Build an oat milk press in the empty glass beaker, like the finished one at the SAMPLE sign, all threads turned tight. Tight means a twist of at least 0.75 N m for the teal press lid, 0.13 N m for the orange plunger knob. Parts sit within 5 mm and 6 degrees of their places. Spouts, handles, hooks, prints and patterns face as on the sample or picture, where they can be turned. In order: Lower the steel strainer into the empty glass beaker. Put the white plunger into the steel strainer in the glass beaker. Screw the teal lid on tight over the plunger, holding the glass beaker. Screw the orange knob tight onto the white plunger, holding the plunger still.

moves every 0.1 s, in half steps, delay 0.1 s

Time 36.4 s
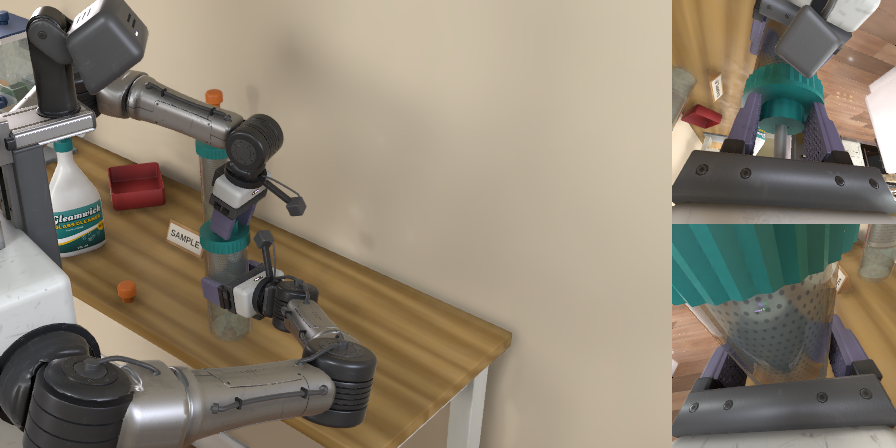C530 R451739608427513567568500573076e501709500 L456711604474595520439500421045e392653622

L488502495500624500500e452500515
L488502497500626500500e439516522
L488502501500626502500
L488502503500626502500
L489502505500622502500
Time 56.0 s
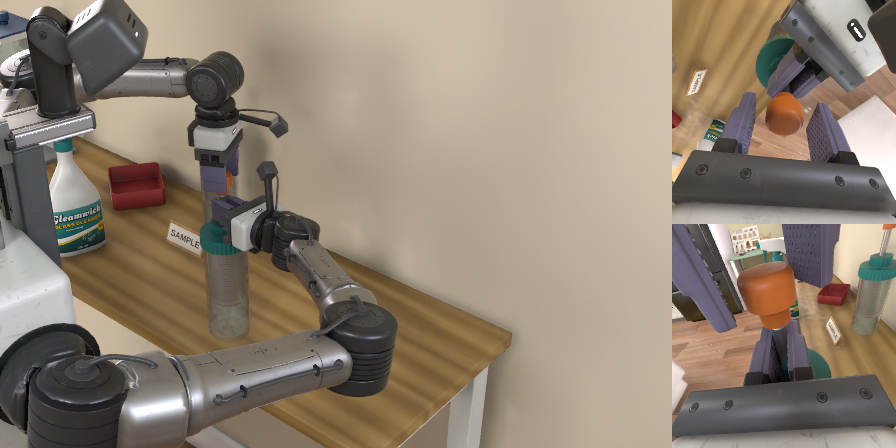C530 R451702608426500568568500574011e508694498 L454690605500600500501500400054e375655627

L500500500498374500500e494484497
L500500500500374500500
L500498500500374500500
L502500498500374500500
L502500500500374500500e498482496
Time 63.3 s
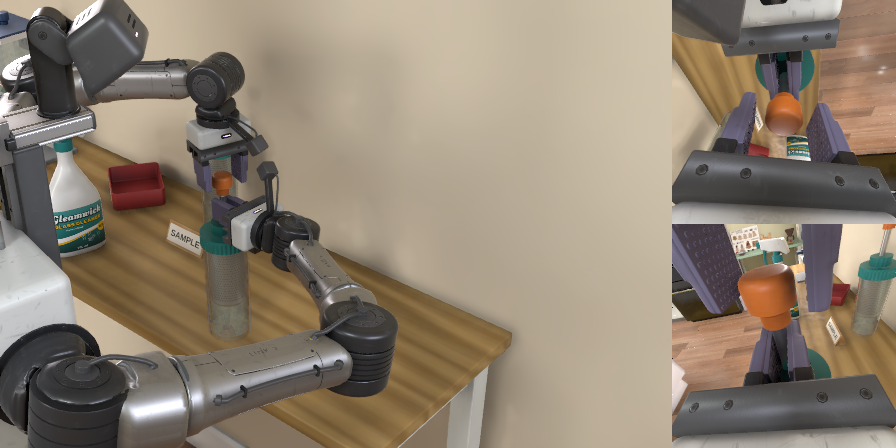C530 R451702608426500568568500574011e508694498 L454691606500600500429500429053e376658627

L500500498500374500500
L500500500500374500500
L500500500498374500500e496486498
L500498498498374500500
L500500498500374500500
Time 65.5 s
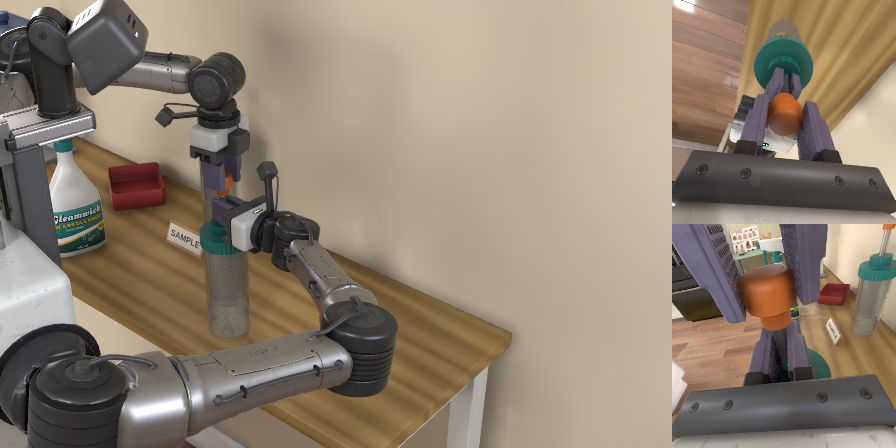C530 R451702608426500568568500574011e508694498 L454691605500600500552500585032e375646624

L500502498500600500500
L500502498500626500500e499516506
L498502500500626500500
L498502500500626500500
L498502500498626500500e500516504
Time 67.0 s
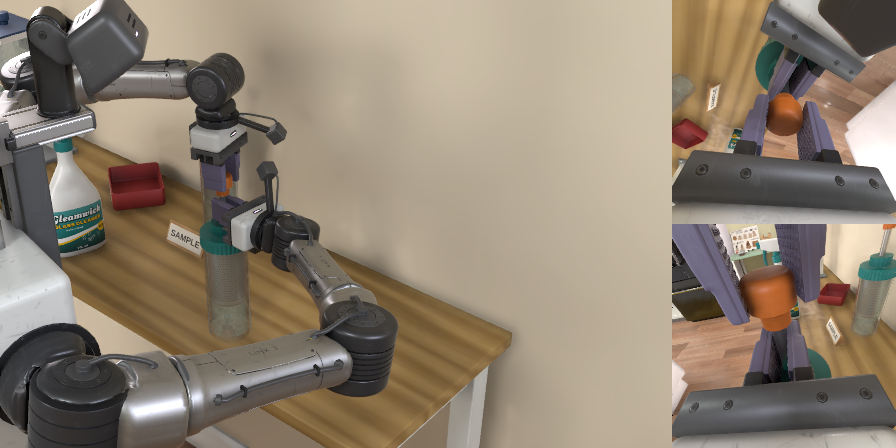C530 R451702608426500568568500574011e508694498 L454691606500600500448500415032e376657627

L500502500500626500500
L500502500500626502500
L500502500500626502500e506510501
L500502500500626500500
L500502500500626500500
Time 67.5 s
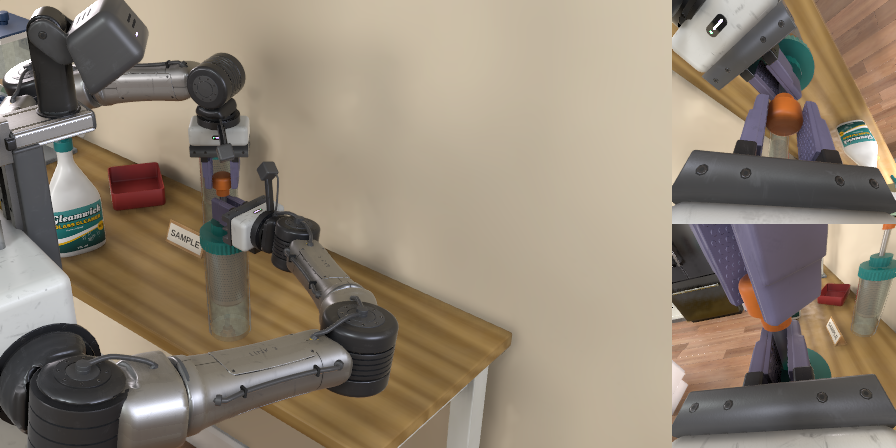C530 R451702608426500568568500574011e508694498 L454691606500600500400500510032e376660628

L500502500500626500500e504510500
L500502500502626500500
L500502498502626500500
L500502498500626500500e504508500
L500502500500618500500
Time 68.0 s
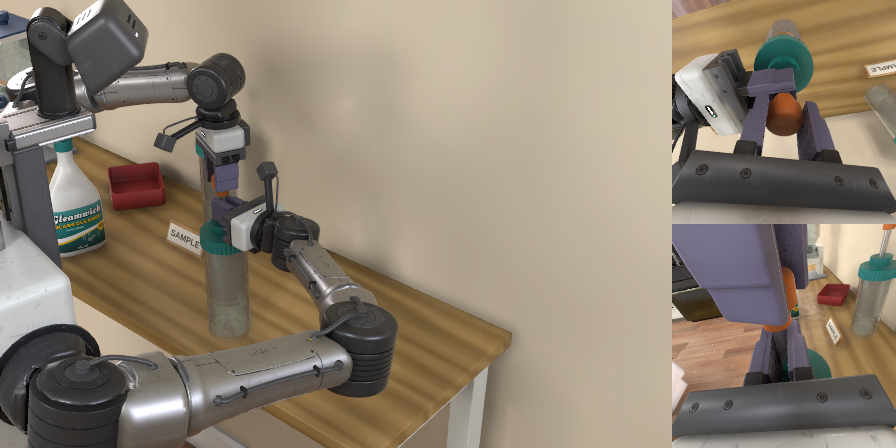C530 R451702608426500568568500574011e508694498 L454691605500600500466500594032e377663628

L500502500500576500500
L500502500500532500500
hold
hold
L500502500500498500510
L500502500500498500509
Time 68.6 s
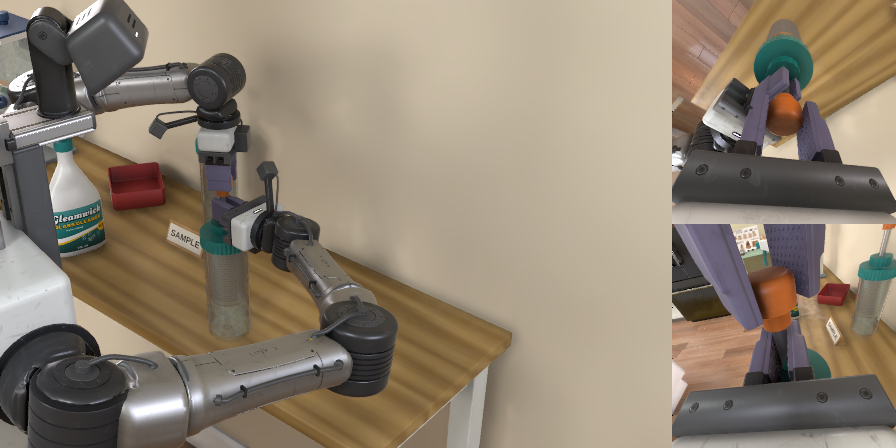C530 R451702608426500568568500574011e508694498 L454691605500600500511500599032e378664628

hold
hold
L500498500502492500512
L500498500500450500500
L500496500500404500500e496488500
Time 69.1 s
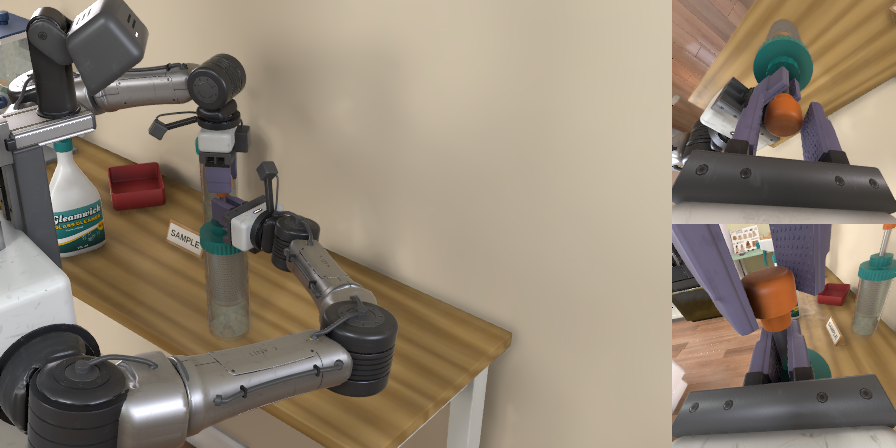C530 R451702608426500568568500574011e508694498 L454691605500600500506500600041e378664628

L500498500500380500500
L500498500500376500500
L500500502500374500500e494488499
L498500502500374500500
L498500500500374500500
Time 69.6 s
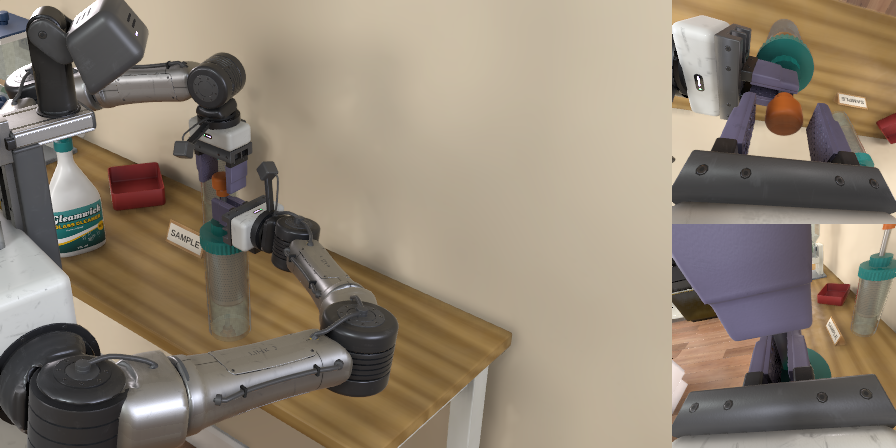C530 R451702608426500568568500574011e508694498 L454691606500600500415500553054e377662628

L500500500500374500500e498486498
L500500500500374500500
L500500500500374500500
L498500500500374500500
L500500498500374500500e498486498
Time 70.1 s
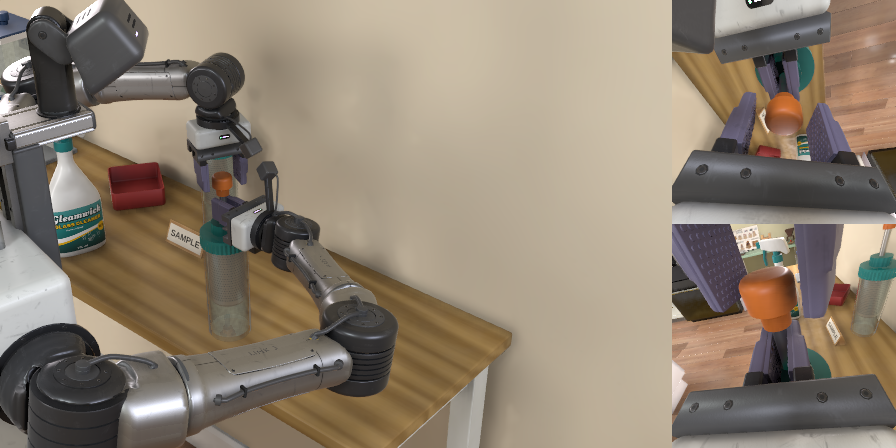C530 R451702608426500568568500574011e508694498 L454691606500600500415500447054e376659627

L500500500500374500500
L500500500500374500500
L500500500500374500500e496486498
L500500498500374500500
L500500498500374500500
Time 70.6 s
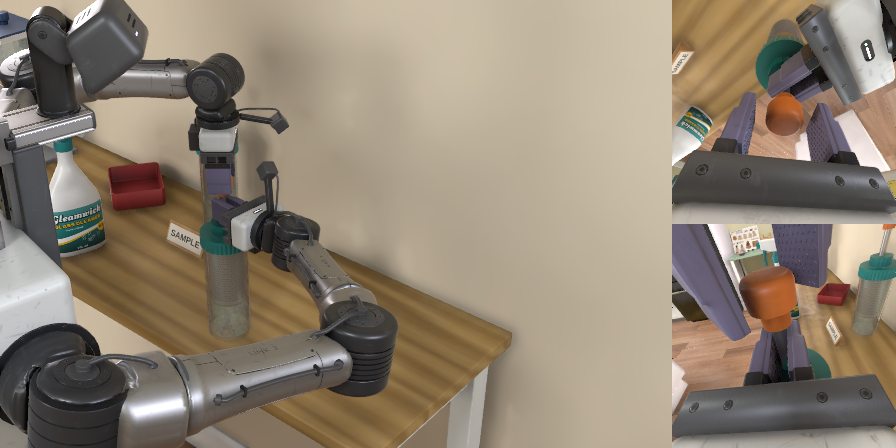C530 R451702608426500568568500574011e508694498 L454691605500600500511500401054e375656627

L500500498498374500500e496486498
L500500500500374500500
L500500500500374500500
L500500500500374500500e498484496
L500500500500374500500
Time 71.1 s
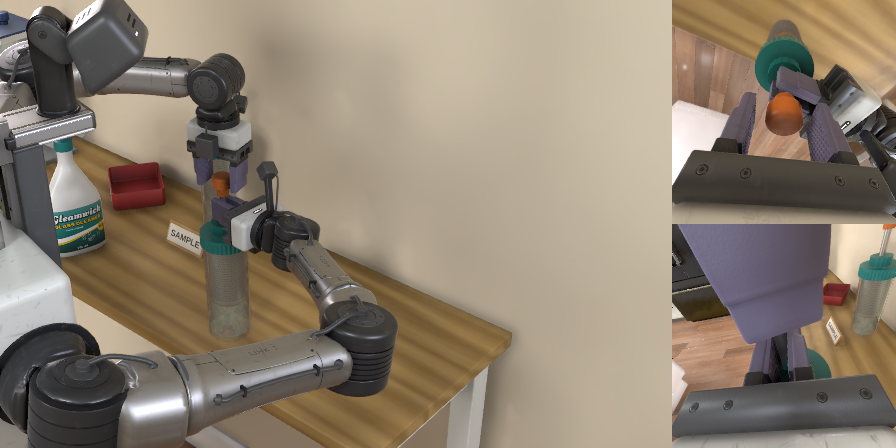C530 R451702608426500568568500574011e508694498 L454691605500600500598500478054e375652626

L502498500500374500500
L502500500500374500460e496482496
L500500500500374498460
L500500500500382498460
L500500500500424500500
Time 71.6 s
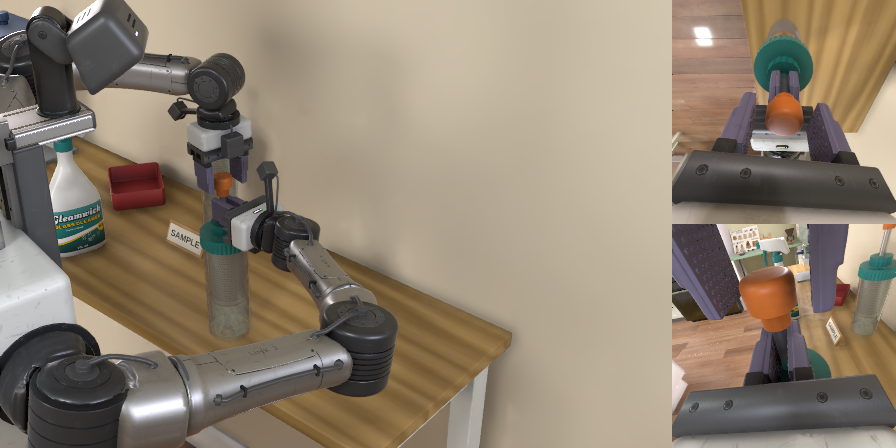C530 R451702608426500568568500574011e508694498 L454691605500600500571500571051e375648625

L502500500500468500460
L500500500500494500462
hold
L500500500
hold
hold
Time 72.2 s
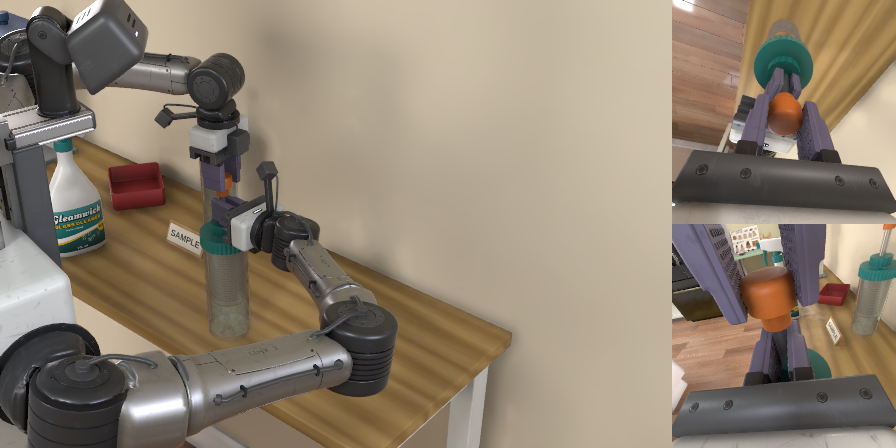C530 R451702608426500568568500574011e508694498 L454691605500600500552500585031e374647625

L500500500500550500500e500502500
L500502500500600500500
L498502500500624500500
L498502500500626500500e502514504
L498502500500626500500
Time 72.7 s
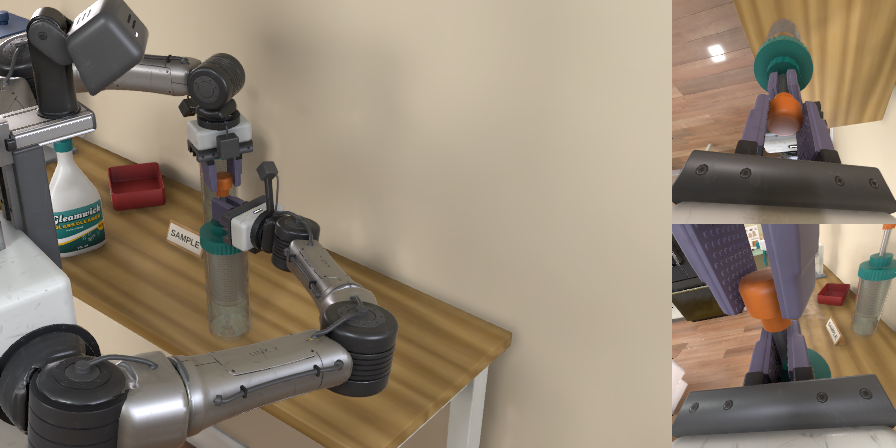C530 R451702608426500568568500574011e508694498 L454691605500600500597500523030e375650626

L500502500500626500500
L500502500500626500500
L498502500500626500500e502510502
L498502500500626500500
L498502500500626500500
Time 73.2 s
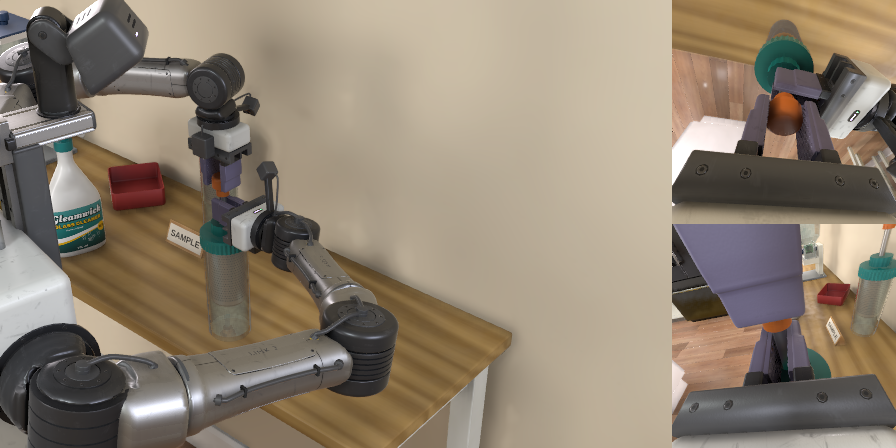C530 R451702608426500568568500574011e508693498 L454691605500600500563500423030e375653626

L500502500500626500500
L500502500500626500500e502510502
L500502500500626500500
L500502500500626500500
L500502500500626500500
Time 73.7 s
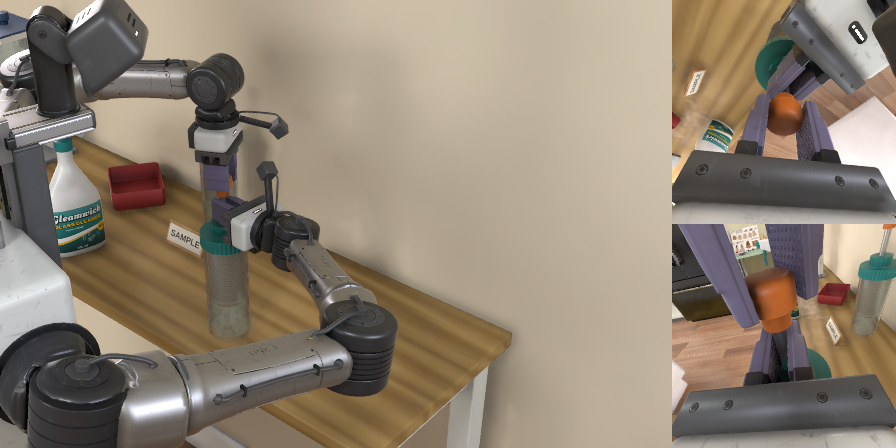C530 R451702608426500568568500574011e508693498 L454691606500600500458500409030e376657627

L500502500500626500500e504508500
L500502500500626500500
L500502500500626500500
L500502500500626500500
L502502500500626500500e504508500
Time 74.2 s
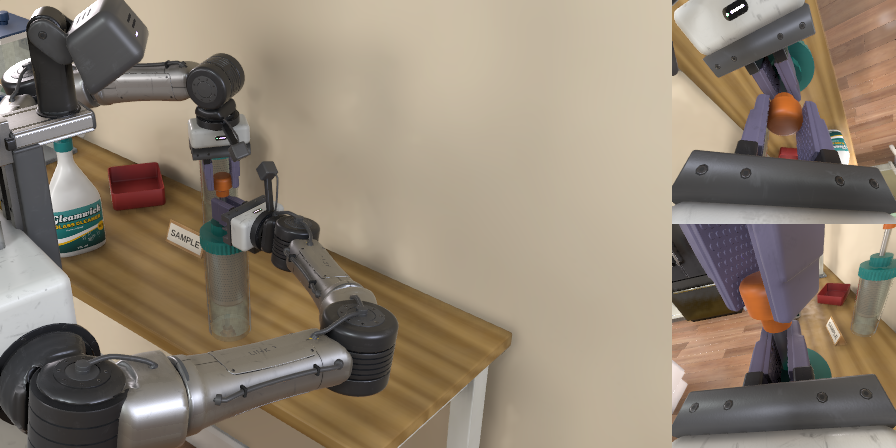C530 R451702608426500568568500574011e508693498 L454691606500600500401500488030e376660628

L500502500500626500500
L500502500500626500500
L500502498500626500500e504508500
L500502498500626500500
L500502498500628500500
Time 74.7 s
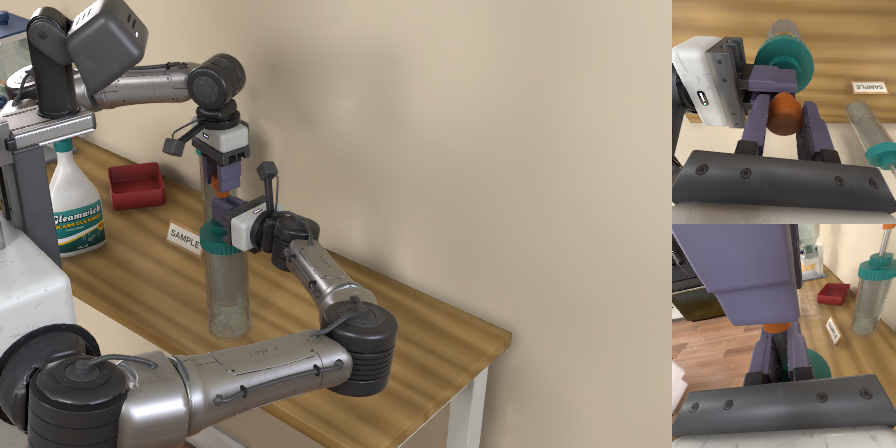C530 R451702608426500568568500574011e508694498 L454691606500600500446500584030e377662628

R500500500500500500500 L500502498500620500500
L500502500500578500500e502504500
L500502500500532500500
hold
hold
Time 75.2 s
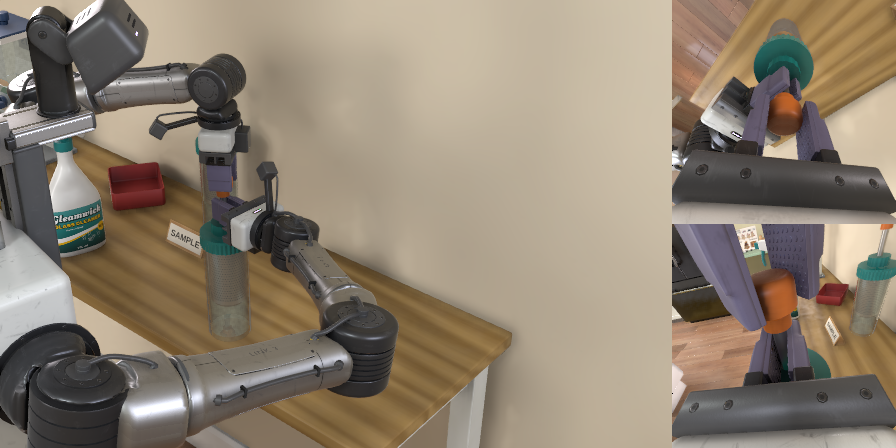C530 R451702608427500568568500573011e508694498 L454691605500600500510500600030e378664628

R500500500500498500515 L500502500500502500512
hold
hold
hold
R498500498
hold
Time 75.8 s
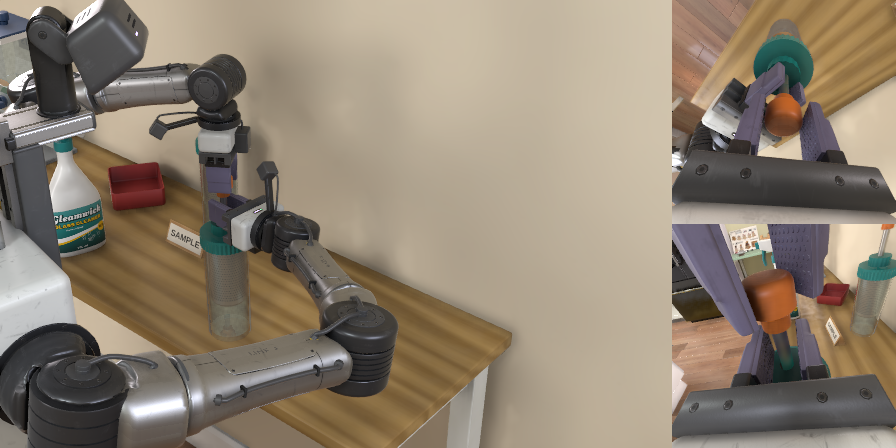C530 R451702608427500568568500573026e508694498 L454692605500600500511500599042e378664628

R502500498500500500540 L500496500500498500540
R513500491500500500540 L500482500500498500540
R526500479500500500540 L500462500500500500540
R547498457500500500540e531492457 L500432498500500500534
R565498440500500500540e541488436 L500410498
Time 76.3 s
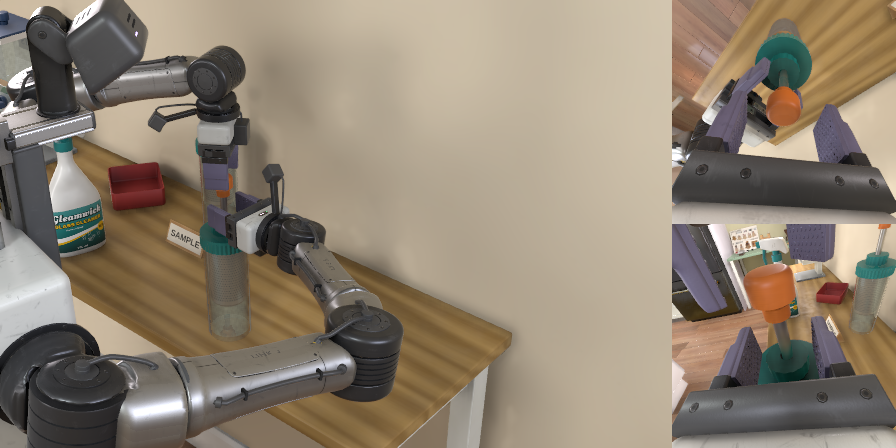C530 R456702603426500568568500574062e511693493 L454684606500600500510500599078e379661627

R577498434500500500532e542488428 L500418498e505446488
R573498435e536492429 L500446500e501448488
R556496450e526492444 L500474502e497468494
R536498468
R518498486 L500498500
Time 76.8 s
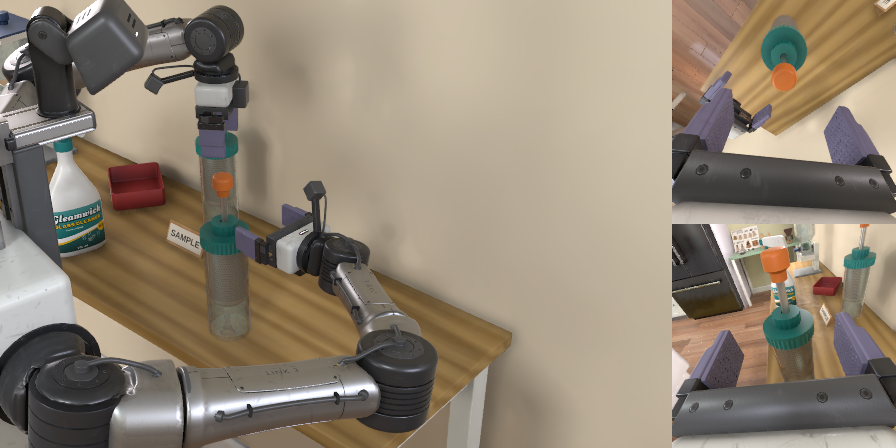C530 R471702590427500568568500573094e519691479 L454671605500600500510500599094e379652625

hold
hold
hold
hold
hold
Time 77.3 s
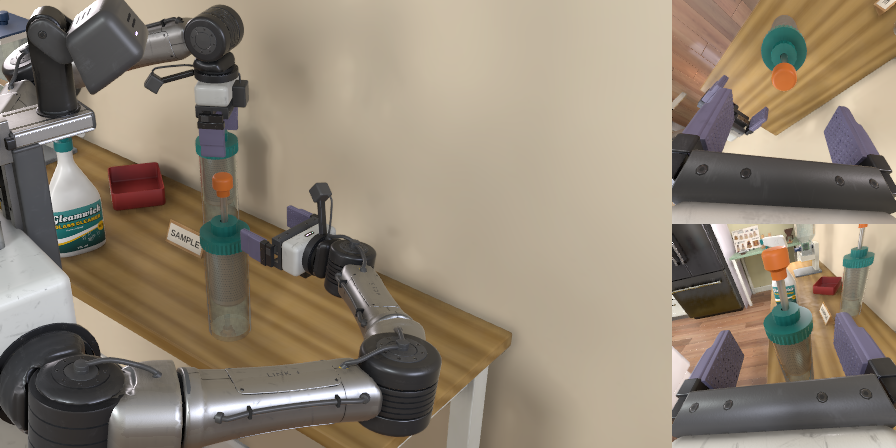C530 R473702589426500568568500574094e519691477 L454671605500600500510500599094e379651625

hold
hold
hold
hold
hold
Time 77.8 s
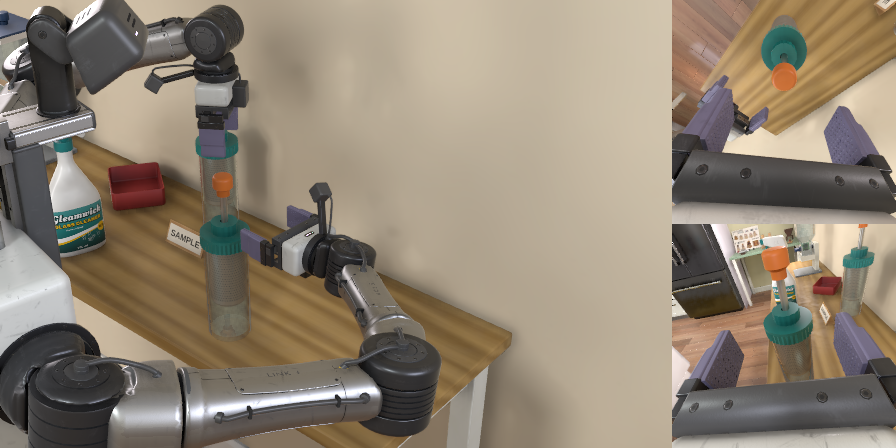C530 R473702589426500568568500574094e519691477 L454671605500600500510500599094e379651625

done
